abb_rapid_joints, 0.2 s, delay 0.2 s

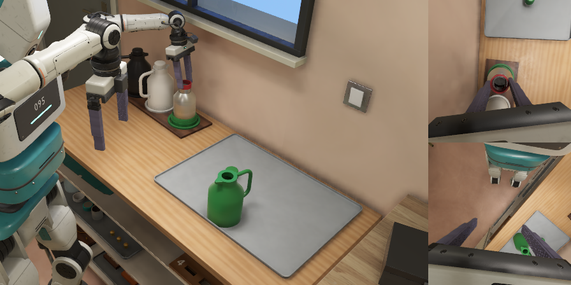R joints 136 17 -99 89 -46 96 -109, 371 -33 434, 0 0 -100, 0 100 0, 128. L joints 75 96 -74 68 -82 85 -46, 339 694 197, 17 -5 -98, -32 -95 0, 51. Torso joints 389. Base. Camera 836 -930 1107, -18 80 -58, 97 25 5
T_ROB_R: MoveAbsJ [136.0,16.6,-99.1,89.4,-46.2,95.7,-108.5], vmax, fine, tool0;
T_ROB_R: g_MoveTo 128.0;
T_ROB_L: MoveAbsJ [74.7,96.0,-73.5,68.3,-81.8,84.7,-46.1], vmax, fine, tool0;
T_ROB_L: g_MoveTo 51.2;
Set_torso [388.6];
Set_base [0.0,0.0,0.0];

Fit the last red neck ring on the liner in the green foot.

T_ROB_R: MoveAbsJ [136.0,16.4,-99.1,89.1,-46.2,95.8,-108.6], vmax, fine, tool0;
T_ROB_L: MoveAbsJ [74.0,96.0,-74.4,68.1,-81.1,83.2,-46.4], vmax, fine, tool0;
T_ROB_L: g_MoveTo 41.3;
